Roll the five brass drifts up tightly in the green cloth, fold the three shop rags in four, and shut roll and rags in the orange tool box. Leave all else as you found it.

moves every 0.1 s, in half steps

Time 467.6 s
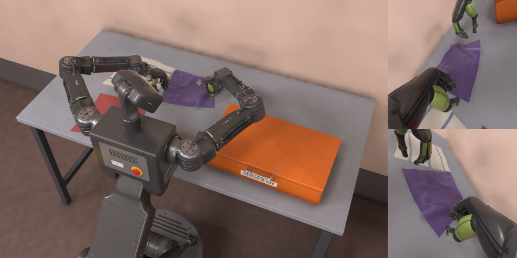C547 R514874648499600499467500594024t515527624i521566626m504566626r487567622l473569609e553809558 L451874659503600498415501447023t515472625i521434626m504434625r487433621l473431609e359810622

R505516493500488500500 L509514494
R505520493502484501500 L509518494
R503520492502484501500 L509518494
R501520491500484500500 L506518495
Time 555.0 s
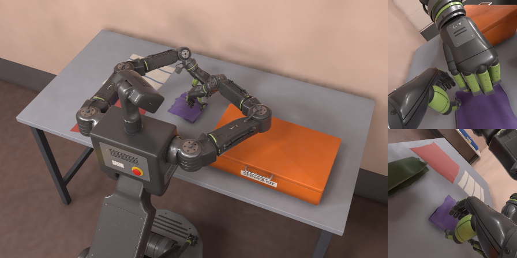C547 R497869623502600505411499545037t515521624i521572625m504572625r488573621l473575609e559814550 L500869645497599487406501533036t515479624i521428625m504427625r488427621l472425609e415820626

R521456473500516503500 L431458515500484500500
R522460469502516501500 L422462516500484500500
R523466467500516500500e519478459 L421466515499486502500
R519474469500514500500e516476460 L430472509499486502500
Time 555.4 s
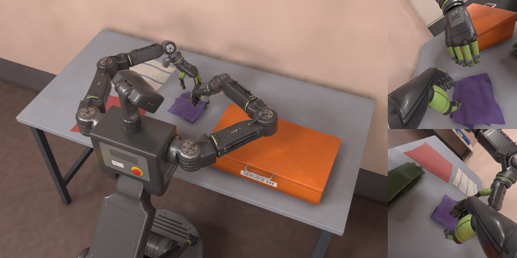C547 R502862617501600506416498554037t515521624i521572625m504572625r488573621l473575609e564809541 L487862648498599487403501523036t515479624i521428625m504427625r488427621l472425609e397816629

R514478473500516503500e513484465 L442478503500484503500e434480500
R507484476499522502500 L455484495502476501500
R502488480499530502500 L468486490502470501500
R498492482499534502500 L472492485502466501500
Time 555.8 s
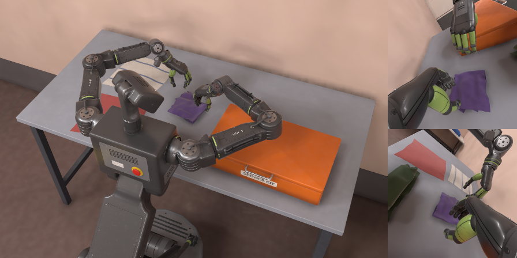C547 R504858611501600505428497569037t515521624i521572625m504572625r488573621l473575609e567806533 L475857648499599487400499504036t515479624i521428625m504427625r488427621l472425609e382812629

R500492483499536502500 L473492483503466500500
R498492482499536502500 L472492480503464500500
R498492482499536502500 L472492478502464501500e456470486
R497492483498536503500 L472492473502464501500
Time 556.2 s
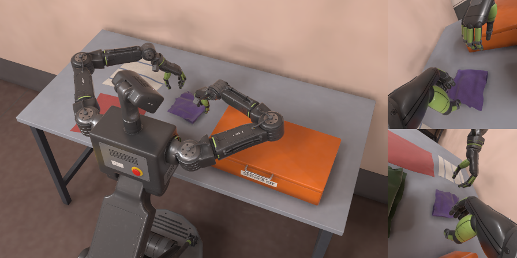C547 R504857608500600505446496584037t515521624i521572625m504572625r488573621l473575609e567803529 L470856645502599489402500481036t515479624i521428625m504427625r488427621l472425609e372807626

R497494483498536503500 L474492472502464501500
R497494483499538502500e496482499 L473494469502464501500
R497494483499538502500 L473494466503464502500
R495494482499536502500 L472494463503464502500
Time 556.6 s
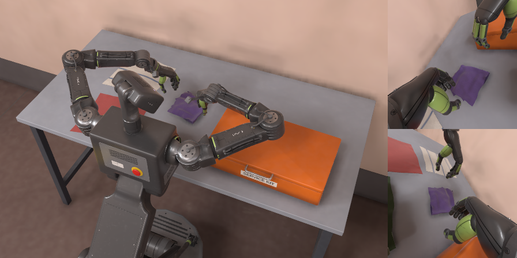C547 R504855605499600503474497597037t515521624i521572625m504572625r488573621l473575609e567800529 L463855638504600492412499453036t515479624i521428625m504427625r488427621l472425609e364802623

R497494483499536502500 L473494462502462501500
R497496483498536503500 L474496460502462501500
R494496484498536503500 L476496458502464501500e495480494
R494496484499536502500 L475496456503464500500e499478494
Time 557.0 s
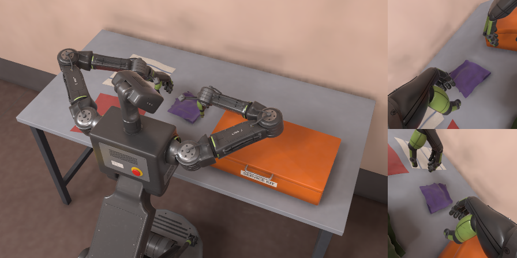C547 R503855601498600502498498600037t515521624i521572625m504572625r488573621l473575609e566798531 L459854631505600495426500433036t515479624i521428625m504427625r488427621l472425609e361798621

R494496484499536502500 L476496454503464500500
R496498485499532502500 L478498458502468501500
R495498489499526502500 L484496464502474501500
R496498492499520502500 L488498472502480501500
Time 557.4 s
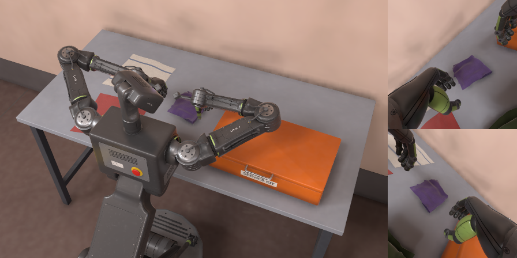C547 R502855598497600502525499597037t515521624i521572625m504572625r488573621l473575609e564796535 L453854621506600499447502415036t515479624i521428625m504427625r488427621l472425609e363795620

R496498492499514502500 L491498479500486503500
R497498493500508500500 L495498487499492502500
hold
L500500497500500500500
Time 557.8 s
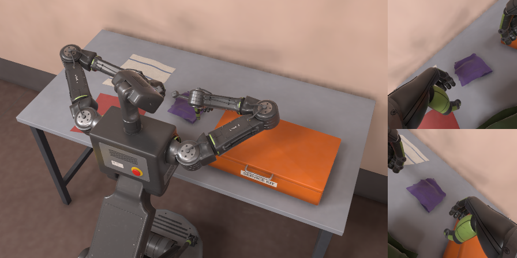C547 R502855597497600502532499595037t515521624i521572625m504572625r488573621l473575609e563795537 L452854618506600499453502412036t515479624i521428625m504427625r488427621l472425609e366794621

hold
hold
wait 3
L500496500
hold
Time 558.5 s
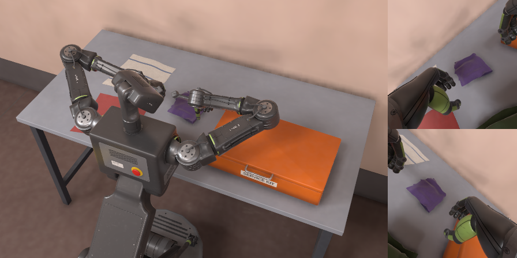C547 R502855597497600502531499595037t515521624i521572625m504572625r488573621l473575609e563795537 L452854619506600499453502412036t515479624i521428625m504427625r488427621l472425609e366794621

L501498498
hold
hold
B500502500
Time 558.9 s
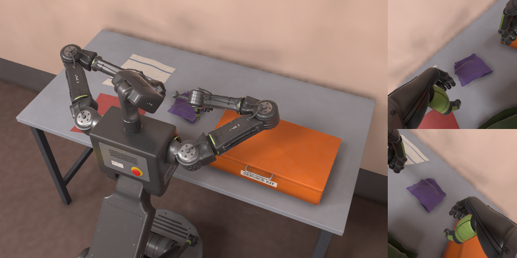C547 R502855597497600502531499595037t515521624i521572625m504572625r488573621l473575609e563795537 L453854619506600499453502412036t515479624i521428625m504427625r488427621l472425609e366794621

B498509500
B496519499
B493530499
B491539499
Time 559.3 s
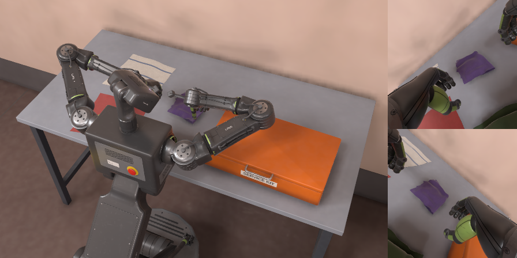C547 R495855599496600502532499595037t515521624i521572625m504572625r488573621l473575609e555795539 L446854620505600499453502412036t515479624i521428625m504427625r488427621l472425609e358794623

B490547499
L496498499 B489553499
B487559499
B486562498
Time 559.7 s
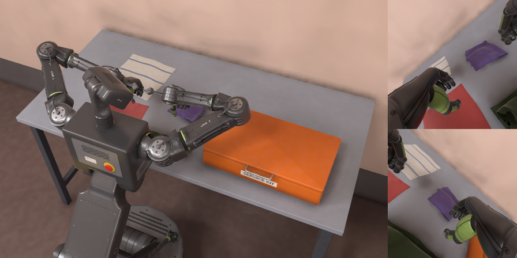C547 R472855603497600502532499595037t515521624i521572625m504572625r488573621l473575609e533795543 L423854624505600499452502412036t515479624i521428625m504427625r488427621l472425609e336794627

B486564498
B486564499
B487563499
B487560498
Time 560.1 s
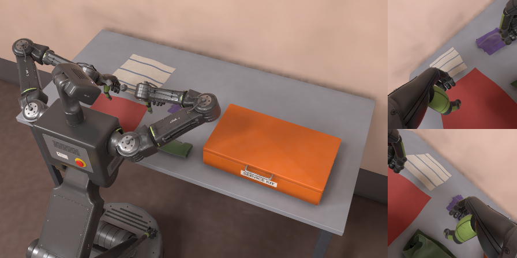C547 R445854608497600502532499595037t515521624i521572625m504572625r488573621l473575609e505795547 L395854630506600499452502412036t515479624i521428625m504427625r488427621l472425609e309794633

B488555498
B489550499
B491542499
B493533499
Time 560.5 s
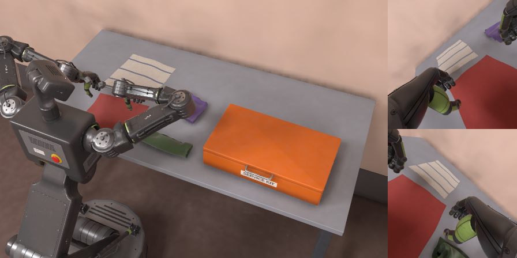C547 R422854613497600502533499594037t515521624i521572625m504572625r488573621l473575609e483795551 L374854634506600499452502413036t515479624i521428625m504427625r488427621l472425609e288794638

B495524500
B497513500
hold
hold
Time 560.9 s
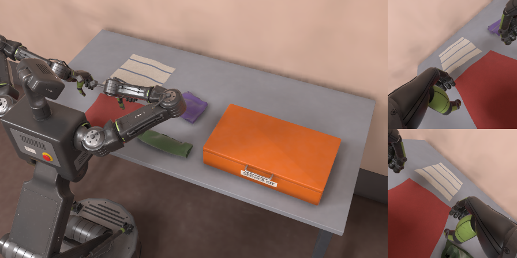C547 R416854614497600502533499594037t515521624i521572625m504572625r488573621l473575609e477795552 L367854636506600499452502413036t515479624i521428625m504427625r488427621l472425609e281794639

hold
hold
hold
hold
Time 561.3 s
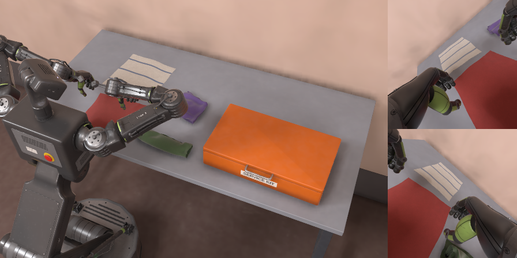C547 R417855614497600502533499594037t515521624i521572625m504572625r488573621l473575609e477795553 L368854636506600499451502413036t515479624i521428625m504427625r488427621l472425609e281794639

hold
hold
R500510497 L500510497
R498522499 L501522496
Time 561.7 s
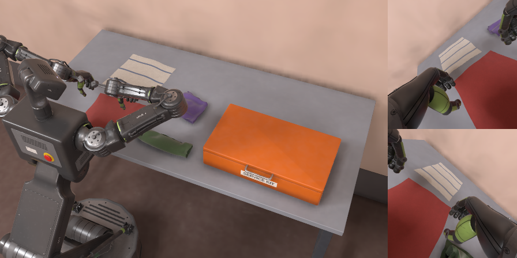C547 R417855614497600502533499594037t515521624i521572625m504572625r488573621l473575609e477796553 L368855636506600499452502413036t515479624i521428625m504427625r488427621l472425609e281794639

R497538500 L501536496
R497548500500498500500 L501546496500498500500
R496552499 L499554494
R497552498 L500554493
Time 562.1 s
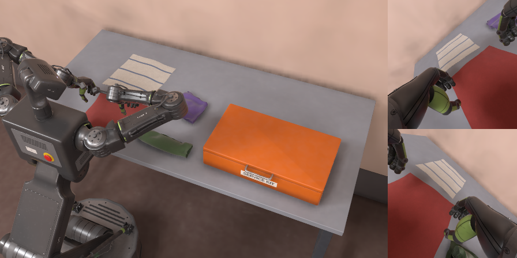C547 R416865614497600502532499595037t515521624i521572625m504572625r488573621l473575609e477802556 L368865635505600499452502412036t515479624i521428625m504427625r488427621l472425609e284800642

R497552498e499528512 L499552494e514528512
R498550499500498500500e499526512 L500550497e514526508
R498552499e499530512 L500552497500498500500e513532509
R498552499 L500552497e517536507
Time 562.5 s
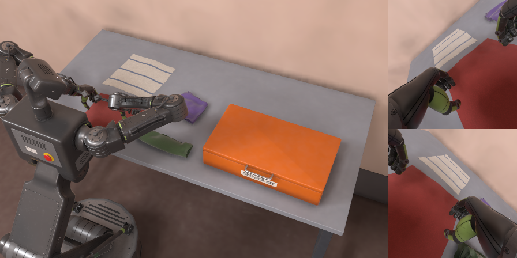C547 R416877614497600501531500595037t515521624i521572625m504572625r488573621l473575609e477808559 L368876634505600499453502412036t515479624i521428625m504427625r488427621l472425609e287807644

R498546499 L500546497e510530507
R498538499 L500538497
R498528499 L498528499
R498518499 L498518499
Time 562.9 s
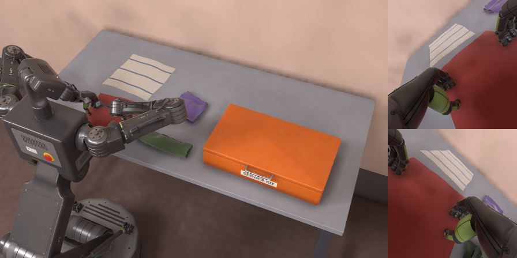C547 R416886614497600501531500595037t515521624i521572625m504572625r488573621l473575609e476814561 L368885634505600499453501412036t515479624i521428625m504427625r488427621l472425609e289813645

R500508497 L498508499
Rt500501500
hold
L498504499
Rt500505500i500495500m500495500r500495500l500495500 Lt500496500i500505500m500504500r500505500l500504500
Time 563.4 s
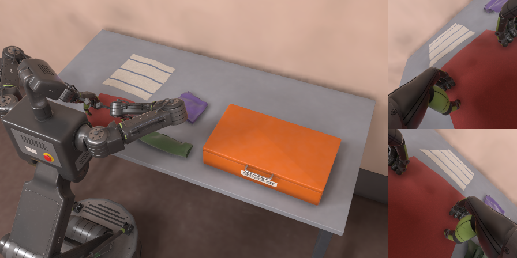C547 R416887614497600502531499595036t515521624i521572625m504572625r488573621l473575609e476815561 L368886634506600499453502412036t515479624i521428625m504428625r488427621l472425609e289813645

hold
Ri500495500m500495500l500495500 Li500505500m500504500l500504500
Rt500505500i500494500m500495500r500495500l500495500 Lt500496500i500505500m500504500r500505500l500505500
Rm500495500l500495500 Li500505500m500504500l500505500
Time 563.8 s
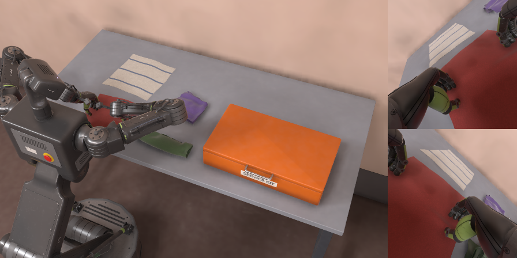C547 R416887614497600501531500595026t515525624i521566626m504567625r488568621l473569609e476815561 L368886634505600499453502412028t515476624i521434625m504432625r488433621l472430610e289813645

Rt500505500i500494500m500495500r500495500l500495500 Lt500496500i500505500m500504500r500505500l500505500
Rt500505500i500494500m500495500r500495500l500495500 Lt500496500i500505500m500504501r500505500l500506500
Rt500505500i500494500m500495500r500495500l500495500 Lt500496500i500505500m500504501r500505500l500506500
Rt500506500i500494500m500495500r500495500l500495500 Lt500496500i500505500m500504500r500505500l500506500
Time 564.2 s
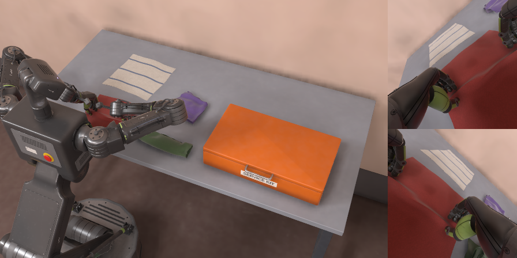C547 R416887614497600502531499595017t515528625i521559626m504561625r488561622l472562609e476815561 L368886634506600499453502412018t515472624i521440626m504438625r488439622l472438610e289813645

Rt500507500i500494500m500495500r500495500l500495500 Lt500495500i500506500m500505500r500505500l500506500
Rt500507500i500494500m500494500r500495500l500495500 Lt500495500i500506500m500504500r500505500l500506500
Rt500507499i500493499m500495500r500495500l500495500 Lt500495500i500506499m500504500r500505500l500506500
Rt500507499i500493498m500495499r500495500l500495500 Lt500495500i500506499m500504500r500505500l501506500
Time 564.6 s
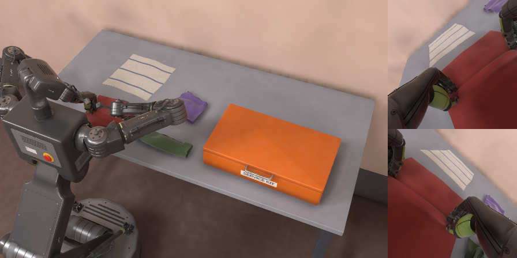C547 R416887614497600502531499595004t515534625i521552626m504555626r488555622l472556609e476814561 L368886634506600499453502412007t515467624i521447626m504443625r488446622l472445610e289813645

Rt500507499m500494499r500495500l500495500 Lt500495500i500506499m500504500r500505500l501506500
R501504498500500500500m500495500r500495500l500495500 Lt500495500m500504500r500505500
Rt500501499m500495500r500495500 Lt500494500i500504499m500504500r500504500
Rt501504499i500499500m500499500 Lt500498500m500505501r500503500
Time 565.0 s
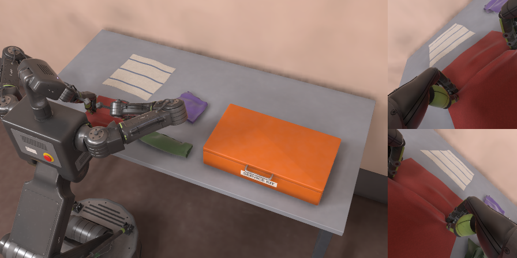C547 R416886614497600502531499595000t514536625i521550625m504550626r488549622l472550609e476815560 L368886634506600499453502412001t515465625i521450626m504447625r488451622l473451610e289813645

Rt502514496i499495498m500498498 Lm500505500
Rt503523492i499490496m501496497 Lt500497499i500502499m500503500
Rt504529488i498487494m501494496 Lt501485496i499506498m500501499
Ri498486494 Lt502476491i498511495m501503497
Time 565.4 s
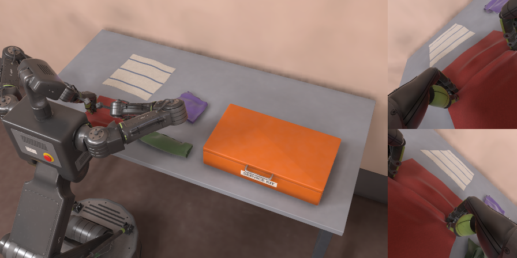C547 R416887614497600502531499595000t515539625i521550626m504550625r488548622l472549609e476815560 L368886634506600499453502412000t515464625i522449626m504451625r488453622l473451610e289813645

Lt503470487i498516493m501505496
R501504498
hold
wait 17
R501500498 L497500500
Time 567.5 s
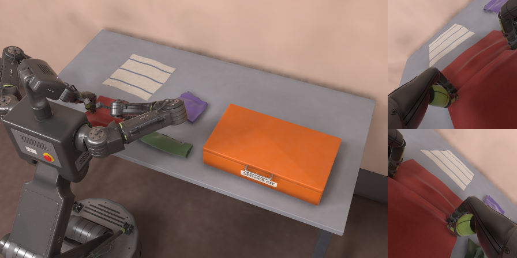C547 R416886614497600502531499595000t513540624i518551626m505550624r488548622l472549609e476815560 L368886634506600499453502412000t514462625i518449626m505450625r488453622l473451610e289813645

R501496498 L497496500
R501488498m500494497 L497488500
R501480498t504521490i501484493 L498480499
R500476497 L500476497
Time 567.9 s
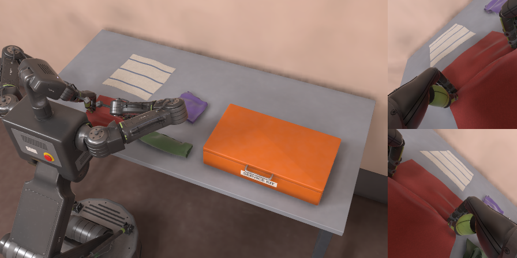C547 R416885614497600502531500595000t514544623i518552626m504549624r488547622l472549609e476813560 L368885635505600499453502412000t514462625i517448626m505450625r488453622l473451610e288812645

R500478497 L500476497
R500482497 L498480499
R500484500 L498484499
R500486500 L498488499
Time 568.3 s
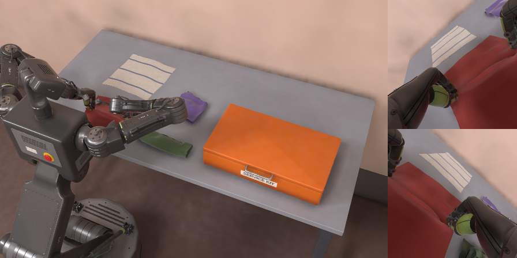C547 R416881614497600502531499595000t514546623i521551626m504549624r488547622l472549609e477811559 L368880634505600499453502412000t514462625i517448626m505450625r488453622l473451610e287810645

R500490497i499486494r500504500l500504500 L500490497
R500494497
hold
Rt502511495i496492496m500496498
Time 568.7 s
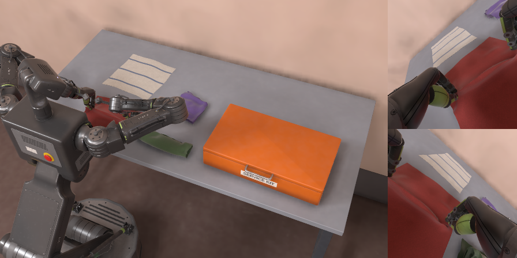C547 R416880614497600502531499595000t515548622i525548625m504549624r488551622l472553609e477811559 L368879634505600499453502412000t514462625i517448626m505450625r488453622l473451610e287809644

Rt501501500i495497499m500499500
Rt500496501i497500500m500500501
Rt500490502i500504501m499507502r499506501l499506501
Rt500480501i501516501m499513501r500511500l499514501
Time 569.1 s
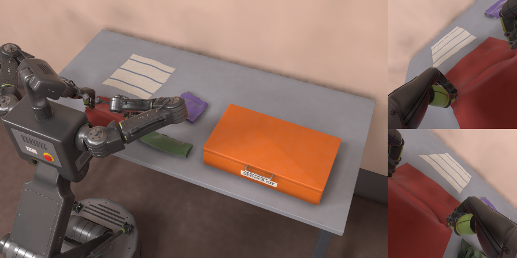C547 R416880614497600502531499595000t513544623i522550626m503551625r488552622l472554609e477811559 L368879634505600499453502412000t514462625i517448626m505450625r488453622l473451610e287809644

Rt501474501i501524501m499523501r500522500l500522500
R498498499t501479500i500521500m501516499
Ri499513498m501513499l501510499
Ri499505499r500505499l501504499
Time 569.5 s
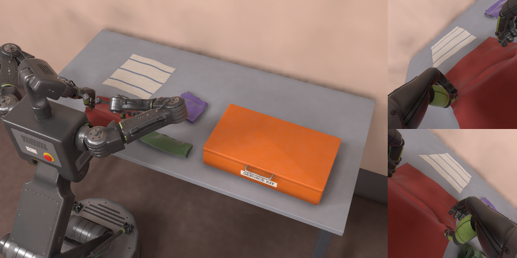C547 R416880614497600502531499595040t514519624i522574626m503572625r487573622l472576610e477811559 L368879634505600499453502412000t514462625i517448626m505450625r488453622l473451610e287809644

Rt500499500
Rt501501501i499500500
Rr500501500
hold
hold
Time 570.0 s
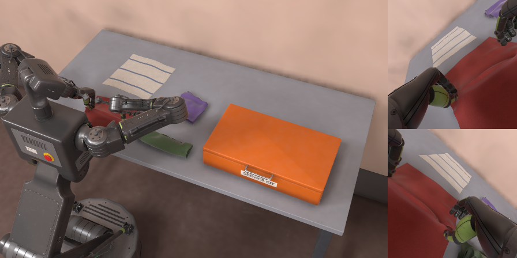C547 R416880614497600502531499595042t515518624i521576626m504576625r487576621l472577609e477811559 L368879634505600499453502412000t514462625i517448626m505450625r488453622l473451610e287809644

R498502499
R498508499
R498512499e499500504
R498516499
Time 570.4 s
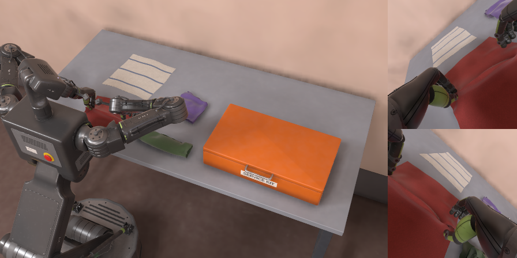C547 R416882614497600502531499595042t515519624i521576626m504576625r487576621l472577609e476811560 L368879634505600499453502412000t514462625i517448626m505450625r488453622l473451610e287809644

R498518499
R498518499
R498514499
R498512499
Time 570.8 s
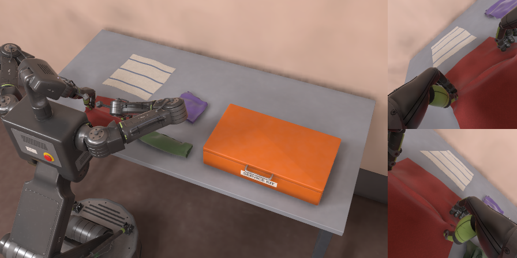C547 R416886614497600502531499595042t515519624i521576626m504576625r487576621l472577609e476813561 L368879634505600499453502412000t514462625i517448626m505450625r488453622l473451610e287809644

R498510499
R498506499
hold
Rm501500500 L500498500
R498502499
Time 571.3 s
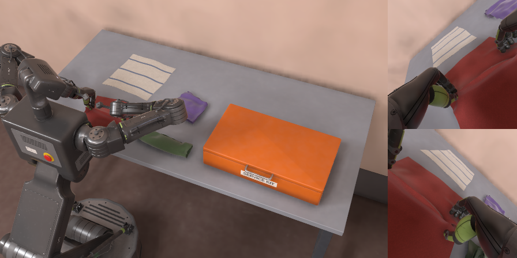C547 R415887614497600502531499595042t515519624i521576626m504576625r487576621l472577609e476815561 L368879634505600499453502412000t514462625i517448626m505450625r488453622l473451610e287809644

hold
hold
Rt501505500i500494500m500496501r500495500l500494500
Rm500496500
Ri500494500m500495500l500494500
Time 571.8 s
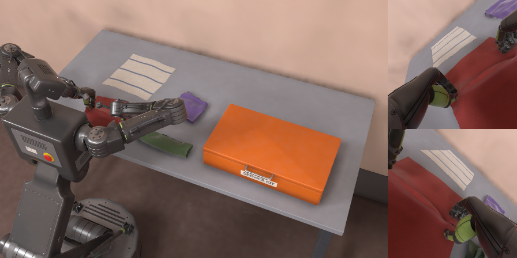C547 R415887614497600502531499595036t515521624i521571626m504573625r487572621l472573609e476815561 L368879634505600499453502412000t514462625i517448626m505450625r488453622l473451610e287809644

Rt500504500i500493500m500495500r500496500l500495500
Rt500504500i500494500m500495500r500496500l500495500
Rt500504500i500493500m500495500r500496500l500495500
Rt500505500i500493500m500495500r500496500l500495500
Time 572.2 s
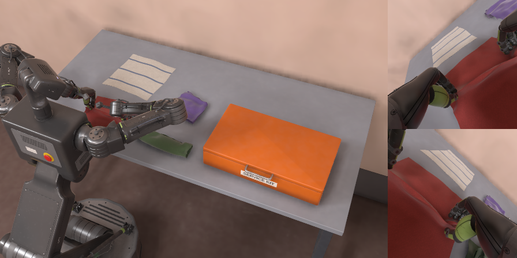C547 R415887614497600502531500595027t515524625i521564626m504567625r487568621l472567609e476815561 L368879634505600499453502412000t514462625i517448626m505450625r488453622l473451610e287809644

Rt500505500i500493499m500495500r500496500l500495500
Rt500505500i500493499m500495500r500496500l500495500
Rt500506500i500494500m500495500r500496500l501495500
Rt500506500i500495500m500495500r500496500l501495500
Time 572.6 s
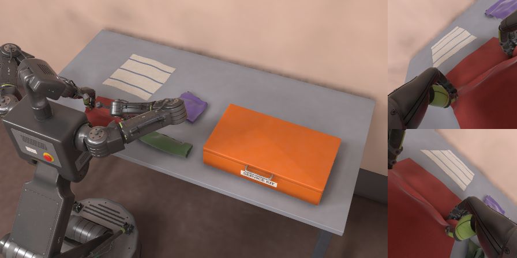C547 R415887614497600501531500595015t515529625i521556625m504561625r487563621l472561609e476815561 L368879634505600499453502412000t514462625i517448626m505450625r488453622l473451610e287809644

Rt500506500i500495500m500495500r500496500l500495500
Rt500506500i500494499m500495500r500496500l500496500
Rt500507500i500494499m500495500r500496500l500496500
Rt500507500i500494499m500495500r500495500l500495500
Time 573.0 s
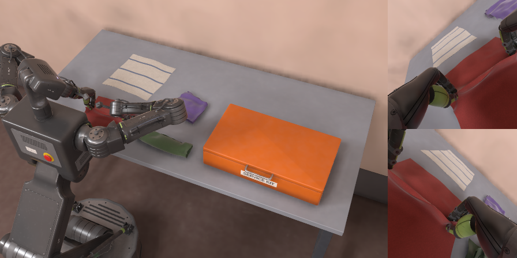C547 R415887614497600502531500595003t515534625i521550625m504555625r487558621l472555609e476814561 L368879634505600499453502412000t514462625i517448626m505450625r488453622l473451610e287809644

Rt500507499m500495500r500495500l500495500
Rt500503499m500495500r500495500l500495500
Rm500494499r500495500
R500504497t501511497m500498499r500494500
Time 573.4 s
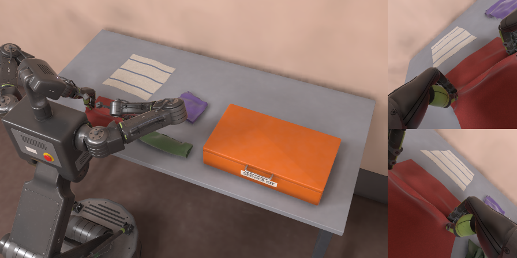C547 R415886615497600502531499595000t515534625i521549625m504550626r487552622l472549609e476814561 L368879634505600499453502412000t514462625i517448626m505450625r488453622l473451610e287809644

Rt501518495i499493498m500498498
Rt502524492i498491496m500497497
hold
Ri499489496m500495497
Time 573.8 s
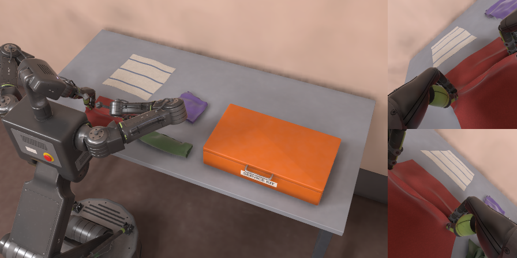C547 R415887615497600502531499595000t514536625i521550625m504552625r487547622l472549609e476815561 L368879634505600499453502412000t514462625i517448626m505450625r488453622l473451610e287809644

R500504497
hold
hold
R498504499m501494498
hold
R497504498
Rt502523492
hold
Rm500494497
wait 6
R500498497 L498496499
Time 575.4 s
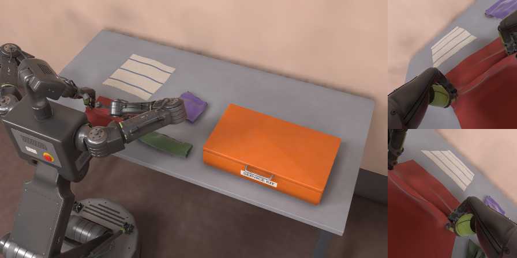C547 R415886615497600502531499595000t515536625i522550626m503552626r487547622l472549609e476815562 L368879634505600499453502412000t514462625i517448626m505450625r488453622l473451610e287809644

R500490497 L498492499e501490498
R498480499 L498488499
R500472497 L500486497
R500470497 L500486497
